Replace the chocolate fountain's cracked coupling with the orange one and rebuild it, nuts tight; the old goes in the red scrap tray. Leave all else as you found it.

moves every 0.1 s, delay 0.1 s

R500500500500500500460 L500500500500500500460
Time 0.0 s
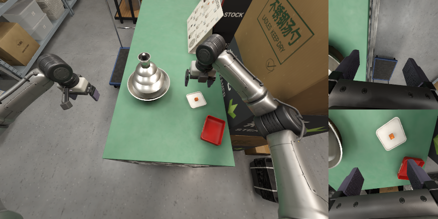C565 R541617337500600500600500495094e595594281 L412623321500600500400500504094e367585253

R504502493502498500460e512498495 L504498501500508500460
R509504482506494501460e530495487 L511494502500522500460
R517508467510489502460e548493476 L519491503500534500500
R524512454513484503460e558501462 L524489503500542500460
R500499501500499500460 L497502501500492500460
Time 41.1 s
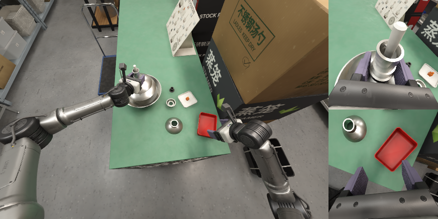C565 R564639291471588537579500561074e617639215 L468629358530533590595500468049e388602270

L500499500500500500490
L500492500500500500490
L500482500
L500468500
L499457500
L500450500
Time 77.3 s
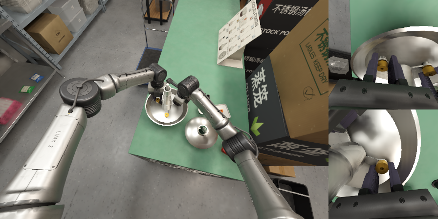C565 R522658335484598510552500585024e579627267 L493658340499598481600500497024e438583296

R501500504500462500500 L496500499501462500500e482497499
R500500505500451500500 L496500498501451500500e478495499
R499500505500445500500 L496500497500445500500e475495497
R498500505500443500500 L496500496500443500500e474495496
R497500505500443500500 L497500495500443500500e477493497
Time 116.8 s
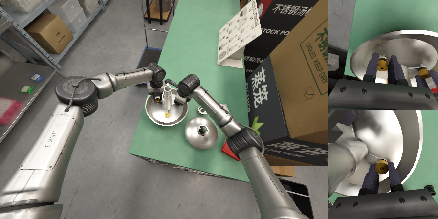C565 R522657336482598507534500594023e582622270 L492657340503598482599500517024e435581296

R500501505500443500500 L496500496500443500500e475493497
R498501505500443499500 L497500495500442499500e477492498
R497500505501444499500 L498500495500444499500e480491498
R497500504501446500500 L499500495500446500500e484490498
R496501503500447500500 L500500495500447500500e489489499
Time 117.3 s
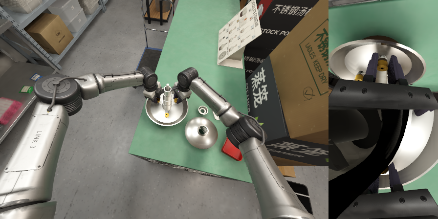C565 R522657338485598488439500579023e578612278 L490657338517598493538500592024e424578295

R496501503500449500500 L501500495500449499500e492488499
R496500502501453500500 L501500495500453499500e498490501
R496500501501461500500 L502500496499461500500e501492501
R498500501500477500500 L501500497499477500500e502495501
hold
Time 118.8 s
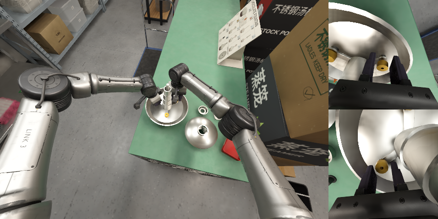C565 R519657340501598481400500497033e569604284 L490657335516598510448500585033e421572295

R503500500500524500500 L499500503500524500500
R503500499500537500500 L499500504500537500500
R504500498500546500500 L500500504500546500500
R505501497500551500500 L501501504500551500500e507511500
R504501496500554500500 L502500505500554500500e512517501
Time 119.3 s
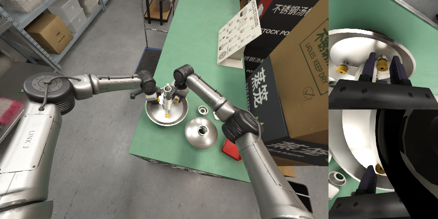C565 R521657339490598484416500554033e573608281 L490657337519598499504500600033e421576294

R503500496500556500500 L502500505500556500500
R502500495500558500500 L503501504500558500500
R501500495500558501500 L505500504500559500500
R501500495500557501500 L505500503500558500500e526503503
R499500495499552500500 L505500502500552500500e523499502
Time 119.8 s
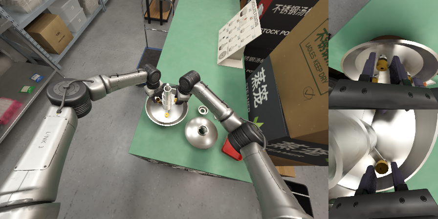C565 R522657337481598501503499600033e582618274 L492657339509598483588500547033e430583295

R498501496499545500500 L504500501500545500500e519499501
R498500498500529500500 L502500500500529500500
R500500499500512500500 L501500500501512500500
hold
hold
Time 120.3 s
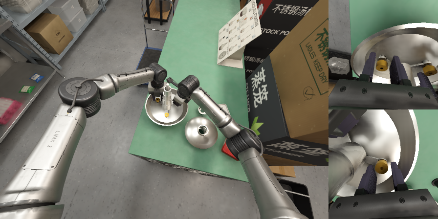C565 R522657335484598511555500583033e582624269 L493657339499598481600500494033e438583296

R500500500500500500467 L500500500500500500467
L500500500
hold
hold
hold
hold
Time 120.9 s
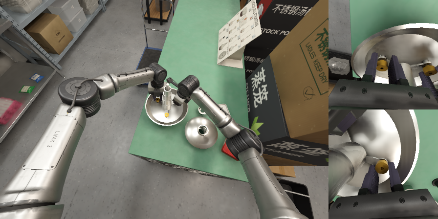C565 R522657335484598510555500583024e582624269 L493657340499598481600500494024e438583296

R500500500500499500500 L500500500500499500500
R500500501500491500500 L500500500500491500500
R501500502500480500500 L498500500500480500500
R501500503500466500500 L497500499500466500500
R501500505500454500500 L496500499500454500500e480497498
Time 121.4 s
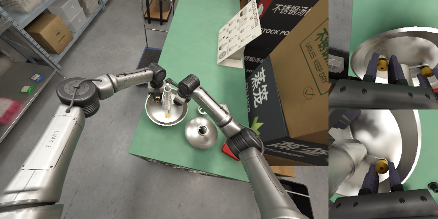C565 R522657335483598508543500590024e583622270 L492657340501598481600500508024e436583296

R500500505500446500500 L496500497500446500500e477494498
R499500506501443500500 L496500497500442500500e475494497
R497500505501443500500 L497500496500442500500e477494497
R497500504500445500500 L497500495500445500500e481493498
R496500504500446500500 L498500495500447500500e484492498
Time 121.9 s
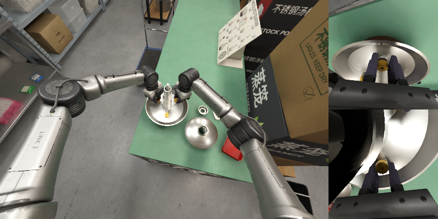C565 R522657338483598490451500587024e579613277 L490657338516598491551500586024e424581294

R496500503500447500500 L499500495500448500500e489491499
R496500502501450500500 L500500495500450499500e492491499
R496500501501455500500 L501500495500454499500e498492501
R497499500500465500500 L501499496499464500500
R499498500500482500500 L500497498499481500500
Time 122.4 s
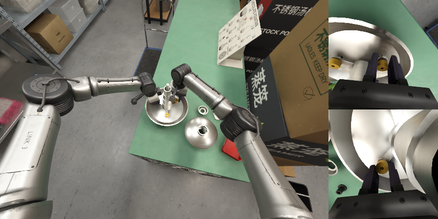C565 R520657339497598482401500513024e570605283 L490657336518598508462499593024e419576294

R500494500 L500494499
R500489500 L500489499
R500488500 L500488500
R500493500
R500498500499500500500
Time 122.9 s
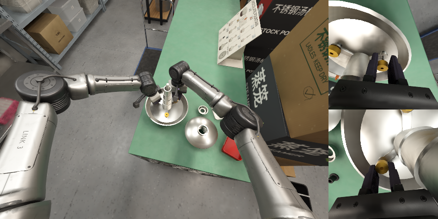C565 R519653339500598482400500497024e570603284 L490653335516598510447500585024e418573294

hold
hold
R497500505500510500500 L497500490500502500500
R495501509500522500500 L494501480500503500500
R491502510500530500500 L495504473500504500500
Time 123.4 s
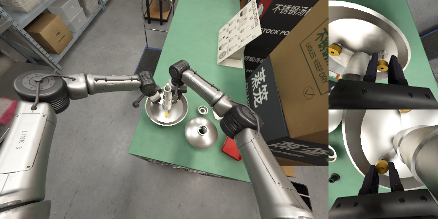C565 R519652340500598481400500503024e569602284 L490652334516598510448500586024e417573293

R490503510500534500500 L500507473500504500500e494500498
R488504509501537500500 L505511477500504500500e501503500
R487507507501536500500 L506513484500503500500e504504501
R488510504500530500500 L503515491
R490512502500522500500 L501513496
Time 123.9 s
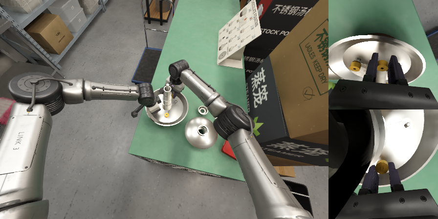C565 R513655345488598485420500560025e564604284 L490657322517598509454500589024e414574292

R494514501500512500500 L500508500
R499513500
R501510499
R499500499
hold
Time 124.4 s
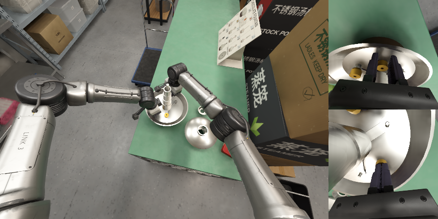C565 R511658346485598488434499575000e562606283 L491661321517598509454500589024e415576292

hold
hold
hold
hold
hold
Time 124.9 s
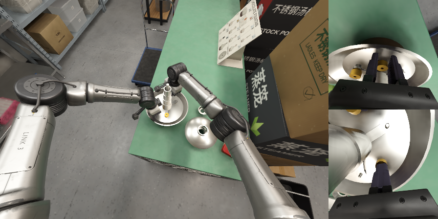C565 R511658346486598487434500575000e562606283 L491660321517598509454500589024e415576292

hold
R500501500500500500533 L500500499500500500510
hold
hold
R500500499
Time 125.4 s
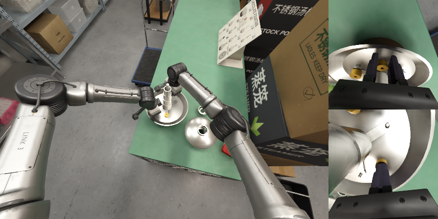C565 R511658346486598488434500575000e562606283 L491660321517598509454500589027e415576292

hold
hold
hold
hold
hold
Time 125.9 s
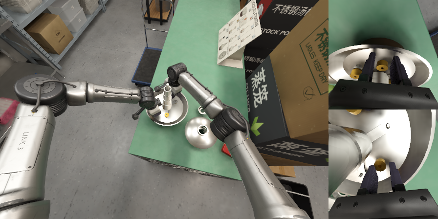C565 R511658345486598487434500575032e562606283 L491660321517598509454500589034e415576292

hold
R500497500 L500496500
R501492500 L500487500
R501487500 L503478499
R501486500 L508473496
R501489500 L515477490
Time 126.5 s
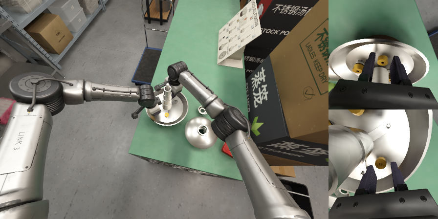C565 R511655345486598488434500575033e563606283 L491655321517598509454500589034e414573292

R501494499 L523486483500501500500
L526495481e518496505
L523499484e519498505
R499501500 L515500490500501500500e512500503
R499501500 L506501495e504502501
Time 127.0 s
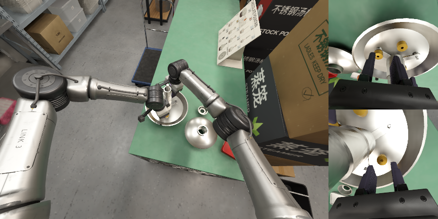C565 R511653345486598488434500575033e564605284 L502649313517598509455500589034e421570295

Le500500500
hold
hold
R503489500500501500500
R509476500500502500500
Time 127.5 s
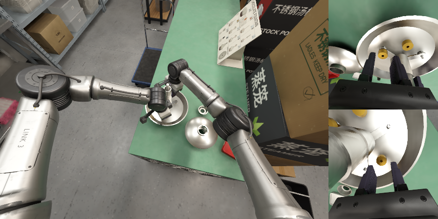C565 R511652345486598487434500575033e564605284 L503649312517598509455500590034e422570295

R526468502500507500500
R542468502500514500500
R551471499500525500500
R550477497499532500500
R541485496499530500500 L500500500
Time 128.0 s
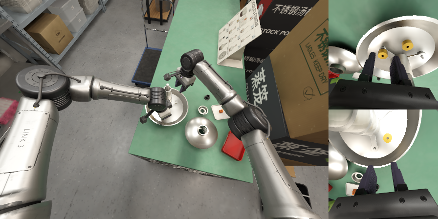C565 R526637346483598491452499587033e580603283 L503649312517598509455500590034e422570295

R528492497499523500500
R514496499500513500500
R505499500
hold
hold
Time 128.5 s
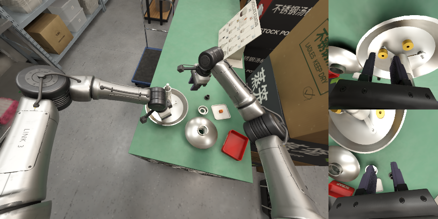C565 R540633345481598497484500599033e591604278 L503649312517598509455500590034e422570295

L500510500
L500520500
L500523499499500500500
L500517499
L500509500
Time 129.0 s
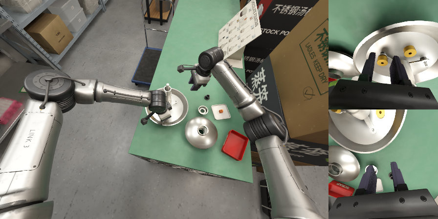C565 R540633345481598497484500599033e591604279 L503655312517598508455500590034e423574295

hold
L500500500
hold
L500500500500500500466
hold
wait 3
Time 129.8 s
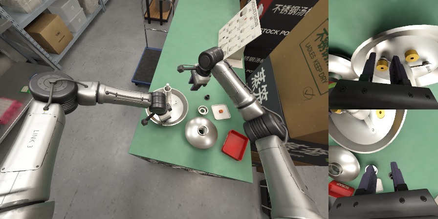C565 R540633345481598497484500599033e591604279 L503658312517598508455500590027e423576295

hold
L500500500500498500500
L500501499500489500500e503497501
L501501498500477500500
L502501497500463500500
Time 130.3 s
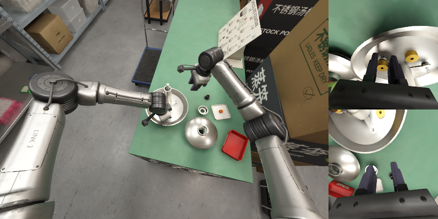C565 R540633345481598497484500599033e591604279 L503658312516598509450500586024e424576295

L503501497500452500500
L504501497500445500500
L504501498500442500500e516512501
L505501500500440500500e519511501
L505501501500440500500e519513500
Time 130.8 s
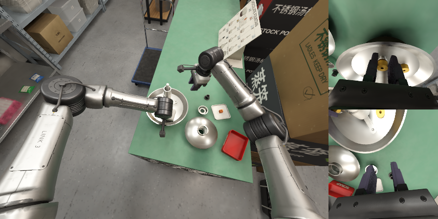C565 R540633345481598497484500599033e591604279 L505657311504598519402500518024e428580295

L504501502500441500500e516517498
L504501503500444500500e515516498
L503501503500449500500e513513498
L502501503500458500500
L500501502500475500500
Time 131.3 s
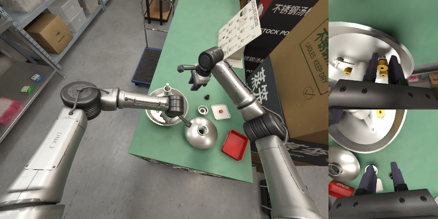C565 R540633345481598497484500599033e591604279 L508657312486598513434500425024e437587295

hold
L499501500500498500500
hold
hold
L499501500500501500510
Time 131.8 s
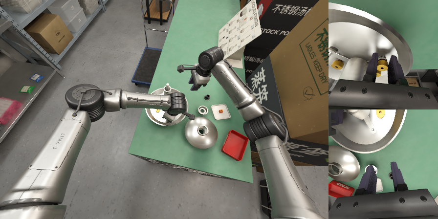C565 R540633345481598497484500599033e591604279 L508657312483598509453500412024e439589294

L499501500500501500509
hold
hold
hold
hold
L500499500500502500500
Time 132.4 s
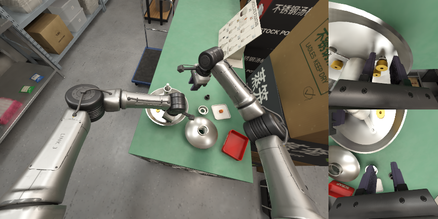C565 R540633345481598497484500599033e591604279 L508658312483598509452500412033e439589294

L500499499500511500500
L499500498500522500500
L498500498500536500500e492490502
L497500498500548500500
L495500498500555500500e484484502
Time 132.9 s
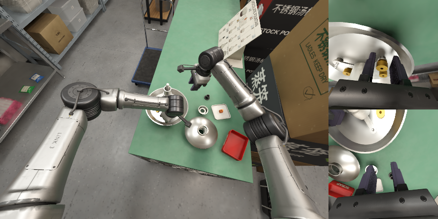C565 R540633345481598497484500599033e591604279 L508657311488598515422500438033e437587295

L494500498500558500500e482485501
L495499500500559500500e481486500
L495500501499559500500e483486500
L495500501499558500500e485486500
L495500503500556500500e488487500
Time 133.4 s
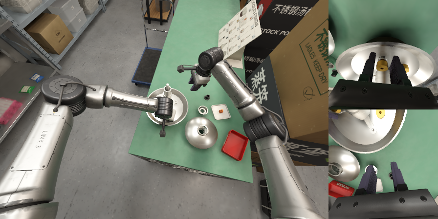C565 R540633345481598497484500599033e591604278 L505658311507598517408500538033e428580295

L496500503500551500500e490491499
L498500503500543500500e493494499
L499500502500525500500
L499500501500509500500
hold
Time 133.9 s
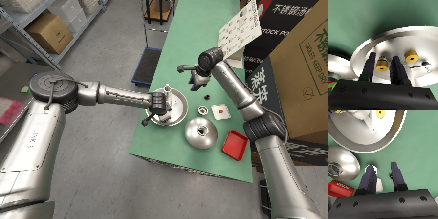C565 R540633345481598497484500599033e591604278 L503658312517598508455500589033e424576295

L500500500
L500500500500500500467
hold
hold
hold
hold
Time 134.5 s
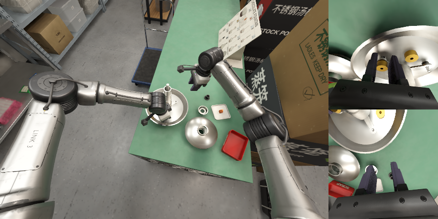C565 R540633345481598497484500599033e591604278 L503658312517598508455500589025e423576295

hold
L500500500500498500500
L501500499500489500500
L501500498500477500500
L503500498500463500500e506503501
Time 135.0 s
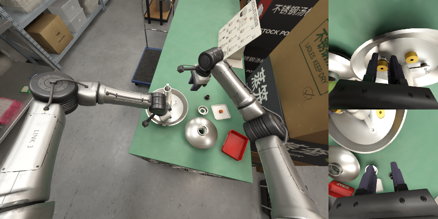C565 R540633345481598497484500599033e591604278 L503658312516598510446500584024e424576295

L504500498500452500500
L505500498500446500500
L505500499500442500500e516512501
L505500500500441500500e519511501
L505500501500441500500
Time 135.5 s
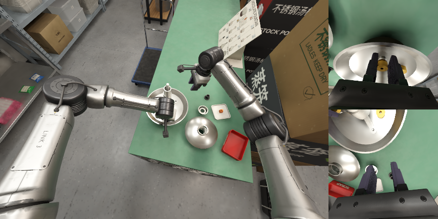C565 R540633345481598497484500599033e591604279 L506657311502598519400500507024e429580295

L505500503500442500500
L504500504500444500500e515515498
L503500504500449500500e515509499
L502500504500457500500
L501500502500475500500
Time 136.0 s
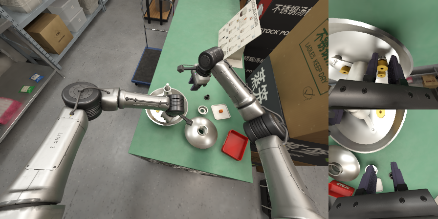C565 R540633345481598497484500599033e591604279 L508657312485598511440500420024e437587295

R499500500 L499500501500491500500
hold
hold
L499500500500500500510
hold
hold
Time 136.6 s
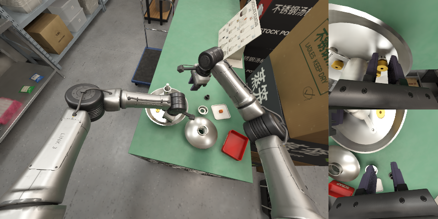C565 R539633345481598497484500599033e591604279 L508657312484598509453500412024e439589295

hold
L500500500500502500500
L500500499500512500500
L499500498500523500500
L498500498500537500500
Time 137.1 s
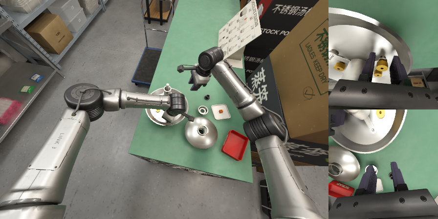C565 R539633345481598497484500599033e591604279 L508658312484598511443500418034e438588295

L497500498500548500500e488487502
L495500497500555500500
L494500498500558500500e482486501
L494501499500559500500e483484501
L494500501500559500500
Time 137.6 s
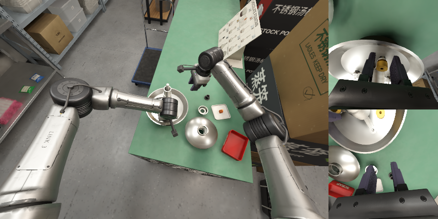C565 R539633345481598497484500599033e591604279 L506658311499598519400500496034e432583295

L495499502500558500500
L496499503500556500500e486489499
L496500503500550500500e492488500
L497500503500542500500
L498500502500525500500
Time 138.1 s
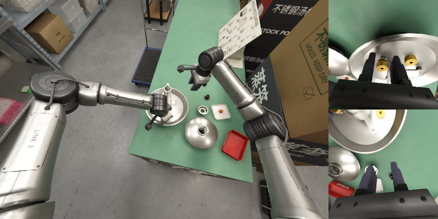C565 R539633345481598497484500599033e591604279 L504658312516598511442500581034e424576295

L500500501500510500500
hold
hold
L500500500500499500466
hold
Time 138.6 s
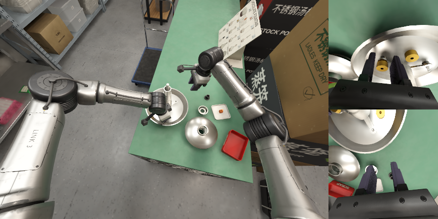C565 R539633345481598497484500599033e591604279 L503658312517598509455500589034e424575295

hold
hold
hold
hold
L500500500500499500500
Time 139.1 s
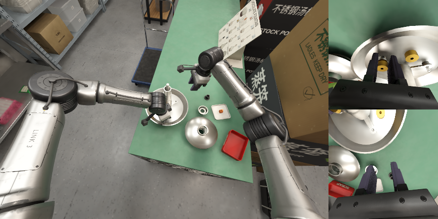C565 R539633345481598497484500599033e591604279 L503658312517598509455500589023e424575295

L500500499500489500500
L501500498500477500500
L502500498500464500500
L504500497500453500500e510507501
L505500498500445500500e513509501
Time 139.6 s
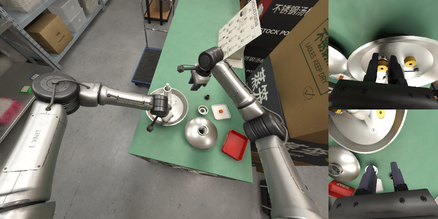C565 R539633345481598497484500599033e591604279 L504658311512598515423500564022e424577295

L505500499499442500500e516511501
L506500500500441500500e517514500
L506500501500441500500e519514500
L505500502500442499500e517514499
L505500503500443499500e514515498
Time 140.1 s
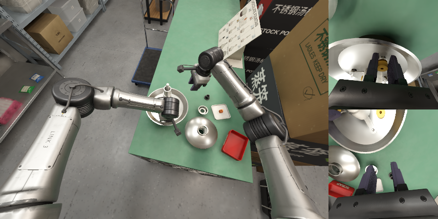C565 R539633345481598497484500599033e591604279 L507657311493598517407500465022e433583295

L504500504500449500500e513513498
L503500503500458500500e510510498
L501500502501475500500
hold
L500500500500499500500
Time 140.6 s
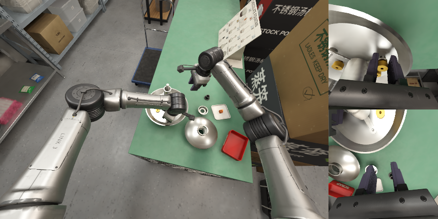C565 R539633345481598497484500599033e591604278 L508658312483598509453500412022e439589294

hold
hold
L500500500500500500511
hold
hold
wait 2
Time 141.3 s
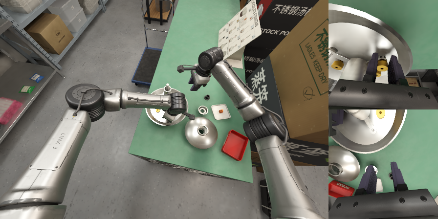C565 R539633345481598497484500599033e591604278 L508658312483598509453500412028e439589295

hold
L500500500500502500500
L499500499500511500500
L498500498500523500500
L497500498500537500500e491490502
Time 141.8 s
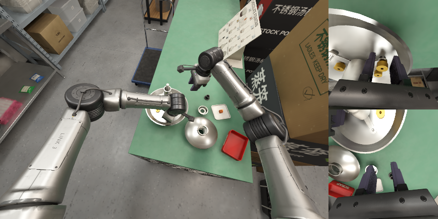C565 R539633345481598497484500599033e591604278 L508658312484598511443500418033e439589295

L497500498500548500500
L495500498500555500500e484485502
L494500498500558500500e482486501
L494499499500559500500e481487500
L495500501500559500500e483486500
